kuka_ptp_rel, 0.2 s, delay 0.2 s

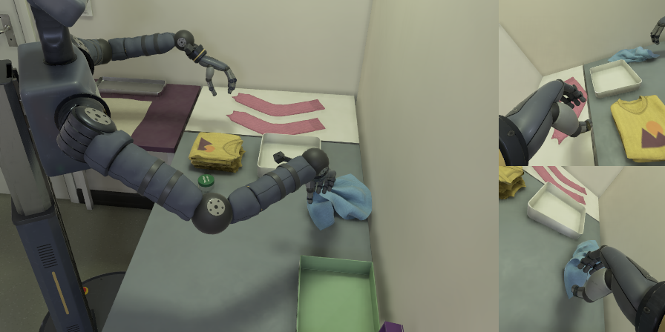R joints 54 39 -48 68 78 -62 -34, 654 -261 110, 0 0 -100, 69 73 0, 36, tips 15 21 124, 21 72 126, 4 72 125, -13 73 122, -27 75 110. L joints 36 62 -33 102 81 -53 12, 561 280 197, 1 -37 -93, -95 28 -13, 40, tips 15 -20 124, 21 -74 125, 4 -75 125, -13 -74 122, -28 -76 109. Torso joints 737. Base. Camera 63 -1204 1042, 30 74 -60, 93 -37 1

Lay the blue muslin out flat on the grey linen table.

R: PTP_REL {A1 1.14, A2 -2.62, A3 0.49, A4 -7.29, A5 1.48, A6 -0.12, A7 -6.38}
R: GRIP(36.8)
L: PTP_REL {A1 -2.99, A2 3.83, A3 0.80, A4 3.38, A5 0.61, A6 4.93, A7 1.37}
